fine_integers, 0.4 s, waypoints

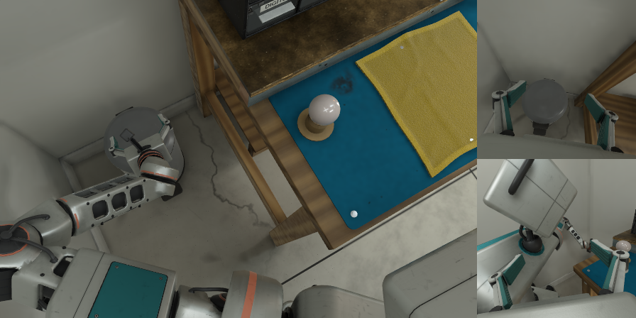R 379 -91 1084, -33 94 -8, 94 34 7, 144. L 563 671 623, 56 55 -62, 70 -71 1, 132. Camera 281 321 1602, 27 5 -96, 28 -96 3
37887,-9130,108422,-9597,-14547,-9765,14389,56340,67071,62325,-23706,-9809,-11529,13192

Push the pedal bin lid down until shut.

37861,-9205,108436,-9488,-14563,-9790,14393,56207,66691,62885,-23668,-9818,-11547,14381
